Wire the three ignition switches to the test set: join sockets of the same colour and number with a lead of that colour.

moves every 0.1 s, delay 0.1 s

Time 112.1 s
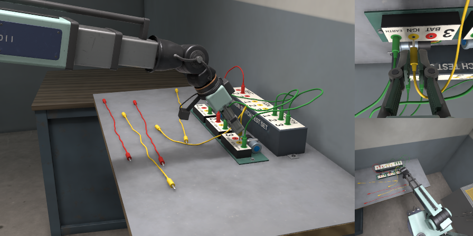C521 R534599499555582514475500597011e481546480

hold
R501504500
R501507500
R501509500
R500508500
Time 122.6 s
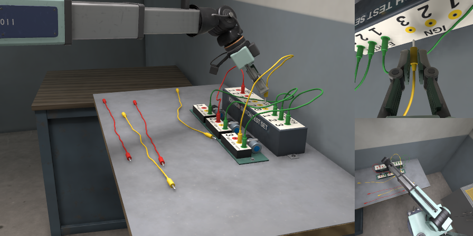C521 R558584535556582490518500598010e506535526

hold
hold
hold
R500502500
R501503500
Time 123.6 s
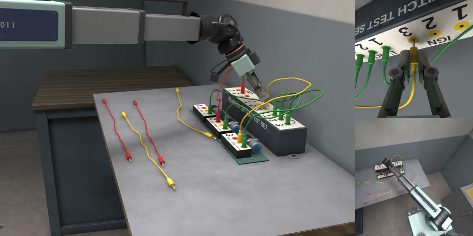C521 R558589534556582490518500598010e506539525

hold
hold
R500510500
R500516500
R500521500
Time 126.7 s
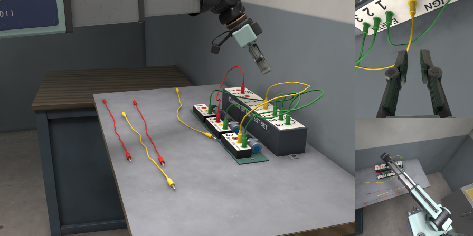C521 R558567534555583490518500598019e506520525

hold
hold
R498488499
R493476496500498501500
R482464486501491506500
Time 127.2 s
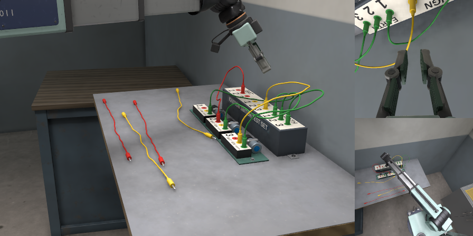C521 R558566534555583490518500598019e506519525

R470461473501483513500
R460469461501475519500
R454480453499470523500
R452493450498467525500
R452500450495465526500
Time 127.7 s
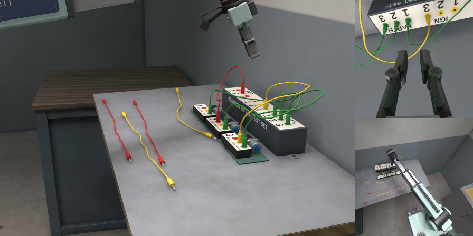C521 R544553522538592503490501600019e502504510

R454506451493464526500
R455511454490463526500
R457516456486463526500
R459520458484462525500
R460524459481462523500
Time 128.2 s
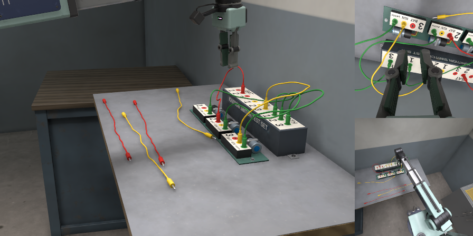C521 R526557503502600500443501582019e503502492

R461528460479462521500
R461533462476463518500
R462536464475463515500
R462539465473463513500
R462540465472463510500
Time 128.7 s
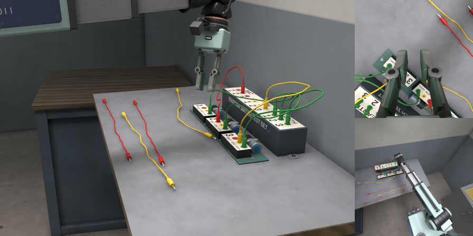C521 R511569487485593467410501543019e499514494

R462542464472463507500
R461544464472464504500
R461547464474466501500
R462549466475468499500
R468549471479472498500
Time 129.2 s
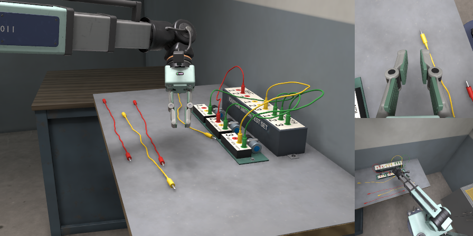C521 R495587473505572431400501494019e476539498

R476547479483477497500
R485540488489484498500
R493532494494491498500
R497520498
hold
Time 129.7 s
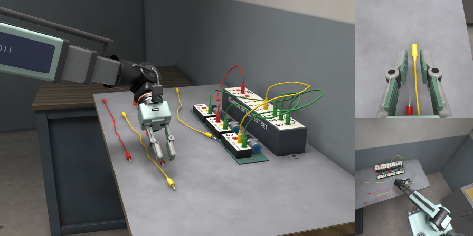C521 R487603466526557422405500469019e455561495

hold
hold
hold
R503509491
R506517482500499500500
R507524479
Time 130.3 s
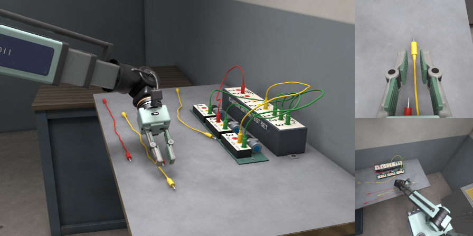C521 R487605465527557422405501468019e455564495

R506524482
R503518489
hold
hold
R500502500500500501482
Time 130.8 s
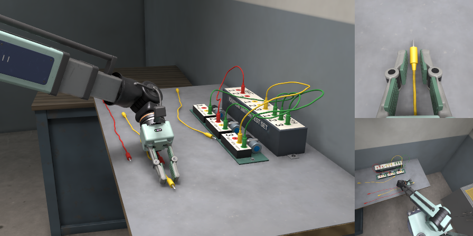C521 R490613459527557422406501467018e456570490

hold
hold
hold
hold
hold
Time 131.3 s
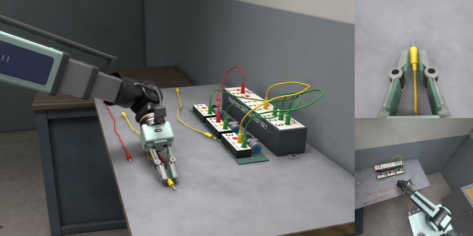C521 R489613459527557422405500467011e456570490

R501490501502501500500
R503477504504504501500
R506460512510511502500
R510449521517519504500
R514445530523525504500
R516446534527529503500
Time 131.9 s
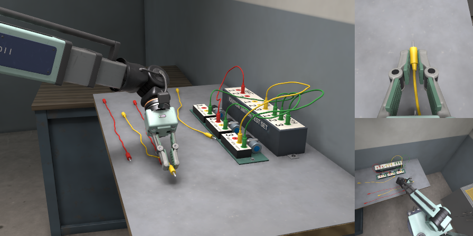C521 R491604462518565426403501477011e461559491

R518452539530531501500
R519460543531533499500
R520470546531534496500
R521478548531534493500
R520485549531534490500
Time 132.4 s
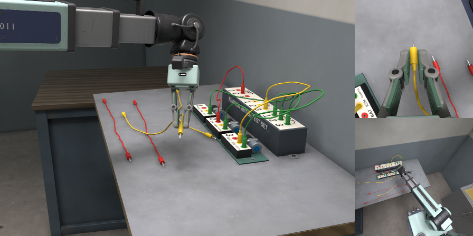C521 R498585478492589456402501519011e481532490

R520490550531534487500
R519495550529534485500
R519499551528534482500
R519502552526534479500
R520504554524534477500
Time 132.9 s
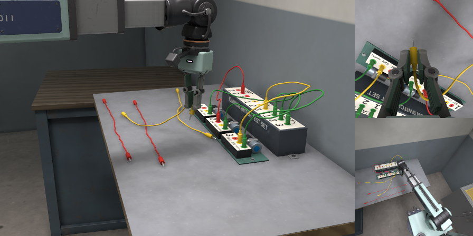C521 R506581497498600498421500562011e485523487

R521507556521534475500
R523510558519533474500
R526516557516531474500
R529523553513528475500
R530531541509521481500
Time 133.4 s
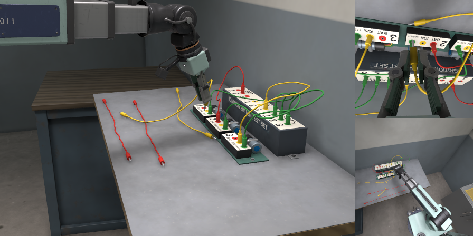C521 R515584519535592518457498590011e474530495

R528536528505513487500
R521535515
R514529507
R507519503
hold
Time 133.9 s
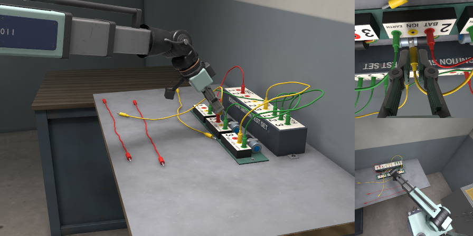C521 R525596531554583517475497597011e475545506

hold
hold
hold
R500501500
R500503500
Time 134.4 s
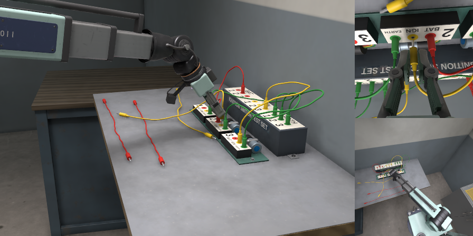C521 R525599531554583517475497597011e475547506

R500505500501500500500
R501506500
R500506500
R500506500
R500505500
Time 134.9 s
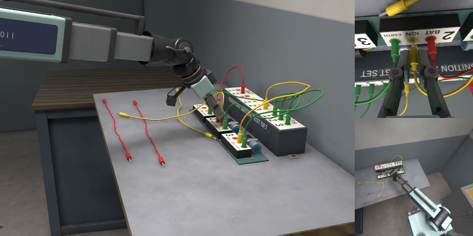C521 R526601531554582517475496597011e475548506

hold
hold
hold
R500509500
R500516500
R500521500
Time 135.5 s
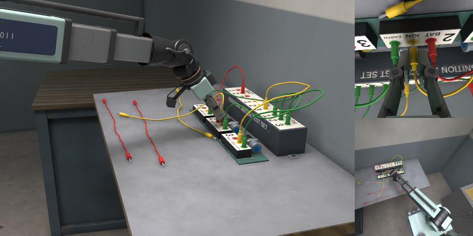C521 R525601531554582518474496597011e475549506

R500521500
R500520500
R501517501
R501508501
R501502500
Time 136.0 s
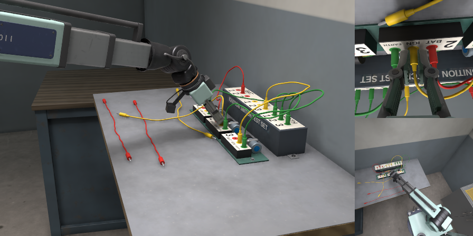C521 R525604531557580518474496597011e474553506

R501500500
R501498500
hold
hold
hold
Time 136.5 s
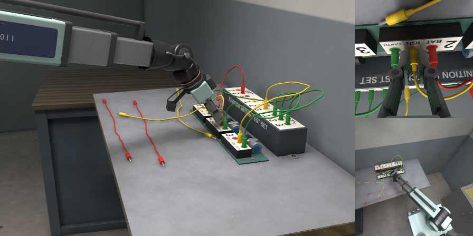C521 R525604531554582517474496597011e475551506

R500499500500500500510
R500499500500500500508
hold
hold
R500501500
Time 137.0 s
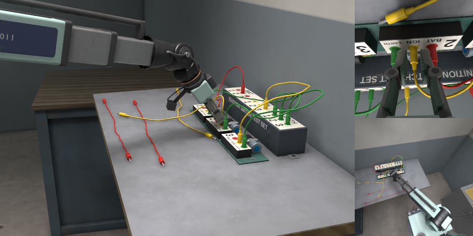C521 R526604531554583517475496597019e476551506

hold
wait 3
R496489499
R491476498
R481458495499502502500
R471446494498504507500
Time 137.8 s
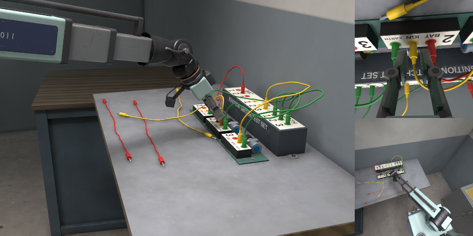C521 R524600531554583517475496597019e475549506

R460442498497508515500
R451446505496512523500
R445459516495515529500
R442473526495517533500
R442486534497518536500
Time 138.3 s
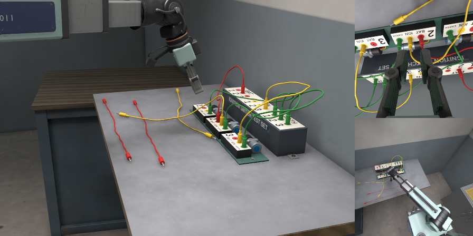C521 R507580532533594507489496599019e469527510

R443494538499519538500
R444498540501520539500
R445501540503520540500
R446504540505520540500
R446506540507519540500
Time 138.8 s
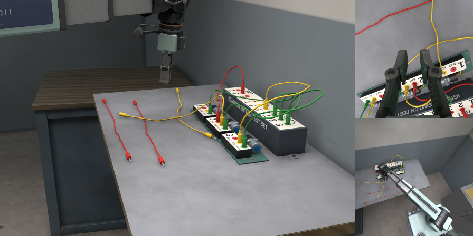C521 R484577546484599505517498599019e475520525

R446512540510519539500
R448521538512519537500
R454536533513518535500
R463548526514517531500
R476555517513515526500
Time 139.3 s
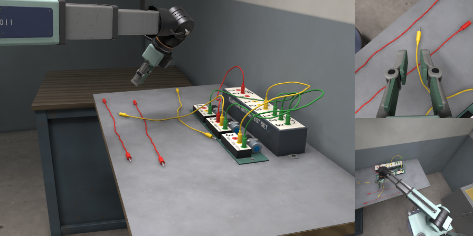C521 R464585561442577527542500591019e479535529

R488555509511513521500
R496546503508509514500
R500535501
R500521500502502503500
hold
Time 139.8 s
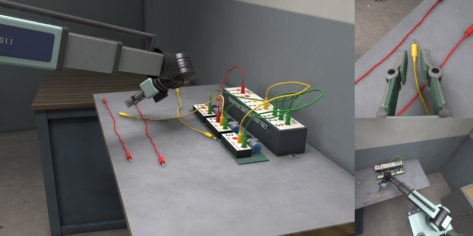C521 R459603564431558544554500584019e481562523

hold
R500501500
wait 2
R492509505500501500500
R485518510
R482524512
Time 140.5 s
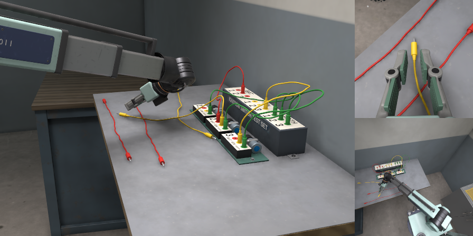C521 R459605564431558544554500584019e480565523

R484524510500501500500
R490518506
hold
hold
R500502500500500500481
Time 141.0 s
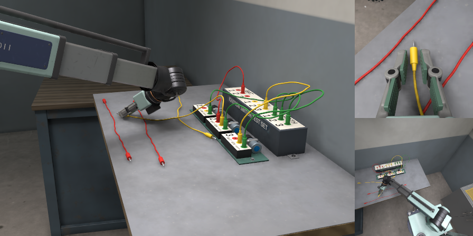C521 R453613568432557545555500583019e475572526

hold
hold
hold
hold
hold
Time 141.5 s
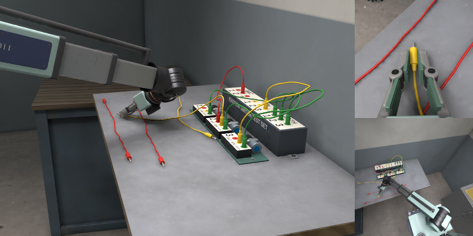C521 R453613568432557545555500583011e476572526

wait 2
R501490499499500499500
R504476499498499498500
R513456498496498494500
R522441497494497491500
R531431496492496487500
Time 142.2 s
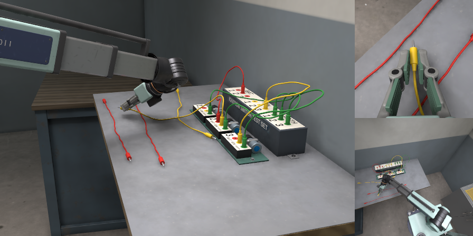C521 R456605567433561543554500584011e476566526

R535426496490495484500
R538424496489495481500
R539425495489495480500
R540426495488494479500
R543429494488494478500
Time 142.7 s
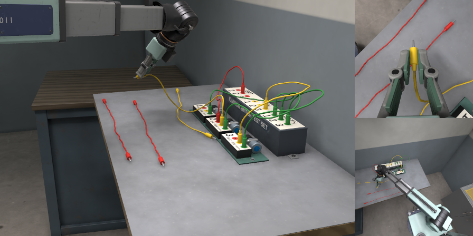C521 R470576566448580529549500587011e481532531

R548433494488493476500
R555440493488493475500
R562449492489493474500
R568459491489493474500
R573470490489493474500
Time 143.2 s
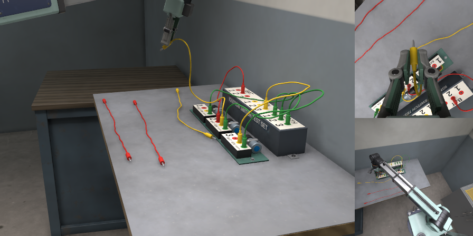C521 R491551563476596512540499592011e486501539

R576480489490493473500
R579488489490493473500
R580494489491493473500
R581499488492493474500
R581505487493493474500
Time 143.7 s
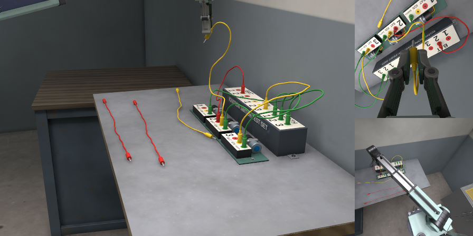C521 R521544559511599498531499595011e496491543

R579515485493493475500
R573528484494494476500
R556547484495494477500
R538564483496494479500
R521575481497495483500
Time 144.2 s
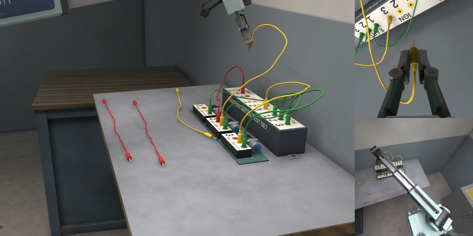C521 R550553553543590492522498597011e507501542

R511578480498496487500
R506572478499498492500
R504561479
R503546483
R502533488
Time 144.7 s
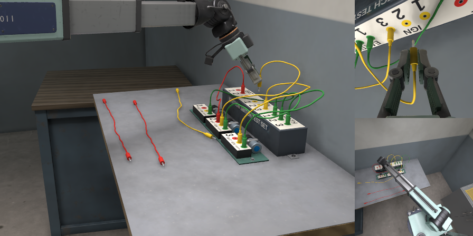C521 R555580545556582491518498598011e504530535

R502520493
R501510497
hold
hold
hold
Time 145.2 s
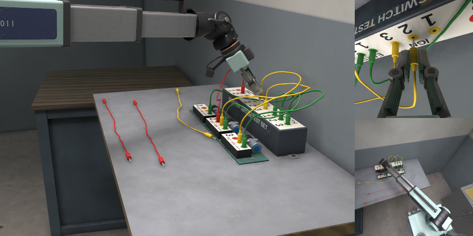C521 R555587543556583492518498598011e504537532

R500501500
R501503500
R501504500
R501505500
R500506500
R500506500
R500505500
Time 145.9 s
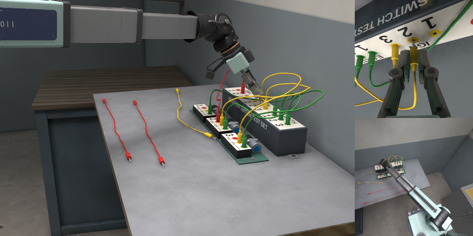C521 R555589543556583491518498598011e504539532

hold
hold
R500509500
R500516500
R500521500
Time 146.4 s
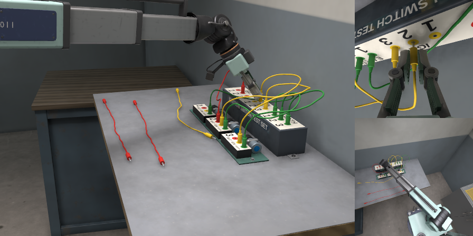C521 R555589543556582492518498598011e504540532

R500522500
R500520500
R501517500
R501508500
R501502500
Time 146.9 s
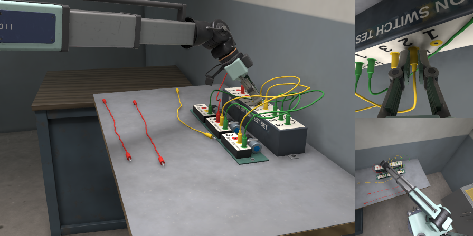C521 R555592543558581492518498598011e503543532

R501499500
R501498500
hold
hold
R500498500500500500510
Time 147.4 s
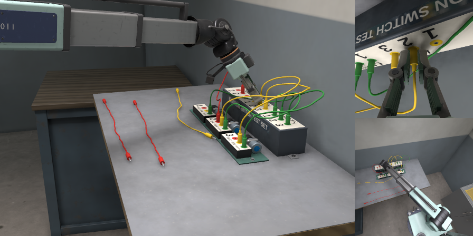C521 R555592543556583491518498598011e504542532

R500499500500500499508
hold
R499499500
R500491500
R500479500
